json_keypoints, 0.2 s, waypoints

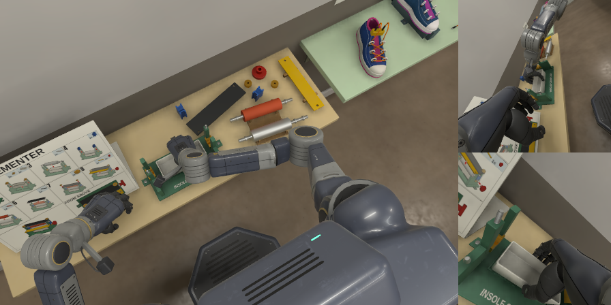R 482 6 893, 0 -1 -100, 100 3 0, 54, tips 15 11 125, 21 80 125, 4 81 125, -13 80 122, -27 78 109. L 362 222 1040, 0 0 -100, -51 86 0, 34, tips 15 -22 125, 21 -71 126, 4 -71 126, -12 -72 122, -27 -74 109. Base. Camera 140 46 1908, 26 -18 -95, -49 -87 2
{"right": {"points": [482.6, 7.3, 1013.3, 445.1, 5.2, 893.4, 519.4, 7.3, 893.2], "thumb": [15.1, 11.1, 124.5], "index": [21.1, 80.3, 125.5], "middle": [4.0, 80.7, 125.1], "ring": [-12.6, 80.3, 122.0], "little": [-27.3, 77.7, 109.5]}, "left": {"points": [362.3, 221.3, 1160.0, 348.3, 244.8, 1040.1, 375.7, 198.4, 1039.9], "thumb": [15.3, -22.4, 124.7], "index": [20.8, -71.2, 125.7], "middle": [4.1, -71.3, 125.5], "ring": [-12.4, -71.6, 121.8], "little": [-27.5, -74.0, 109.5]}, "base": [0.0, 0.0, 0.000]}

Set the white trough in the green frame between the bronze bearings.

{"right": {"points": [482.7, 7.3, 1012.6, 444.1, 5.1, 892.8, 520.4, 7.3, 892.5], "thumb": [14.8, 9.8, 124.5], "index": [21.1, 82.3, 125.5], "middle": [3.9, 82.7, 125.0], "ring": [-12.7, 82.3, 122.0], "little": [-27.3, 79.7, 109.5]}, "left": {"thumb": [15.3, -22.5, 124.7], "middle": [4.2, -70.8, 125.7], "ring": [-12.4, -71.8, 122.0], "little": [-27.4, -74.1, 109.5]}}
